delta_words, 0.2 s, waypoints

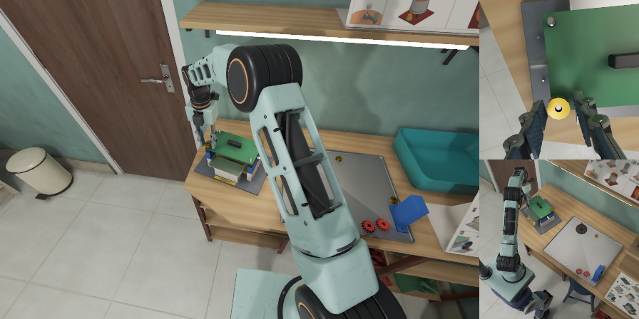R -128 577 572, 0 100 1, 97 0 -24, 36. Base. Camera 738, 0 77 64, 100 0 0

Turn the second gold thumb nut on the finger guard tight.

R near 1 ccw 28 B500500500
